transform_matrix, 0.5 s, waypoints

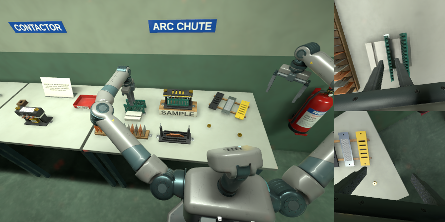R 602 -360 278, 0 0 -100, -58 -81 0, 128. L 641 561 117, 0 0 -100, 100 0 0, 32. Base. Camera -168 156 923, 67 13 -73, 13 -99 -6
right matrix: 0.814 -0.582 0.002 0.602 -0.582 -0.814 0.000 -0.360 0.002 -0.001 -1.000 0.278; gripper: 0.128
left matrix: 0.004 1.000 -0.002 0.641 1.000 -0.004 0.001 0.561 0.001 -0.002 -1.000 0.117; gripper: 0.032
base: 0.000 0.000 0.000

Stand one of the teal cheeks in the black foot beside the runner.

right matrix: 0.814 -0.581 0.002 0.602 -0.581 -0.814 0.000 -0.359 0.002 -0.001 -1.000 0.278
left matrix: 0.004 1.000 -0.002 0.641 1.000 -0.004 0.002 0.561 0.002 -0.002 -1.000 0.082
